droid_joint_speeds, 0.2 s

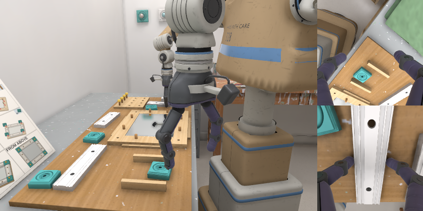R joints 93 70 -124 122 -62 -15 -112, 253 -406 32, 0 0 -100, -34 -94 0, 53, tips 0 -34 146, 0 35 147. L joints 117 50 -121 114 -74 11 -6, 356 348 171, 0 0 -100, 91 41 0, 80, tips 0 48 146, 0 -48 146. Torso joints 531. Base. Camera 465 691 374, -14 -94 -30, -99 16 -3

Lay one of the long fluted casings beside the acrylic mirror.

[0.00, 0.00, 0.00, 0.00, 0.00, 0.00, 0.00, 0.63, 0.000, 0.006, 0.000, 0.000, -0.020, -0.005, 0.00, 0.00, 0.00, 0.00, 0.00, 0.00, 0.00, 0.36, 0.000, 0.000, 0.000, 0.000, 0.000, 0.000, 0.000, 0.000, 0.000, 0.00]
